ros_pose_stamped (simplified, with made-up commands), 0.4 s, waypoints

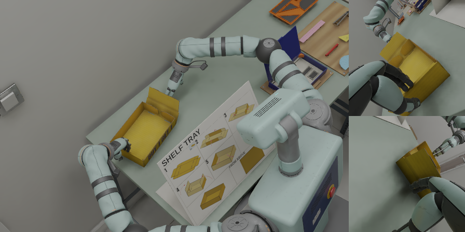R 635 -176 881, 16 -1 -99, -5 100 -2, 81, tips 12 -20 98, 18 97 100, 4 97 101. L 619 152 914, 5 -13 -99, -7 99 -13, 24, tips 12 -22 104, 18 -58 106, 3 -59 106. Base. Camera -54 661 2340, 36 -43 -83, -82 -57 -6
right_pose: {position: {x: 0.6353, y: -0.1755, z: 0.8809}, orientation: {x: -0.025, y: 0.996, z: -0.006, w: 0.080}}
right_gripper: {position: 0.0806}
right_thumb: {thumb_x: 0.0125, thumb_y: -0.0199, thumb_z: 0.0982}
right_index: {index_x: 0.0176, index_y: 0.0974, index_z: 0.0996}
right_middle: {middle_x: 0.0036, middle_y: 0.0970, middle_z: 0.1014}
left_pose: {position: {x: 0.6188, y: 0.1521, z: 0.9139}, orientation: {x: -0.035, y: 0.997, z: -0.066, w: 0.023}}
left_gripper: {position: 0.0237}
left_thumb: {thumb_x: 0.0124, thumb_y: -0.0223, thumb_z: 0.1044}
left_index: {index_x: 0.0181, index_y: -0.0581, index_z: 0.1058}
left_middle: {middle_x: 0.0033, middle_y: -0.0591, middle_z: 0.1061}
base: {forward: 0.0000, left: 0.0000, turn_left: 0.000}

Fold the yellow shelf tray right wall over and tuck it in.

right_pose: {position: {x: 0.6342, y: -0.1446, z: 0.9159}, orientation: {x: -0.025, y: 0.999, z: 0.007, w: 0.036}}
right_thumb: {thumb_x: 0.0125, thumb_y: -0.0140, thumb_z: 0.1024}
right_index: {index_x: 0.0176, index_y: 0.0925, index_z: 0.1024}
right_middle: {middle_x: 0.0036, middle_y: 0.0920, middle_z: 0.1044}
left_pose: {position: {x: 0.6195, y: 0.1498, z: 0.9048}, orientation: {x: -0.033, y: 0.997, z: -0.060, w: 0.019}}
left_gripper: {position: 0.0248}
left_thumb: {thumb_x: 0.0125, thumb_y: -0.0223, thumb_z: 0.1044}
left_index: {index_x: 0.0171, index_y: -0.0541, index_z: 0.1048}
left_middle: {middle_x: 0.0036, middle_y: -0.0604, middle_z: 0.1065}
base: {forward: 0.0001, left: 0.0001, turn_left: 0.000}
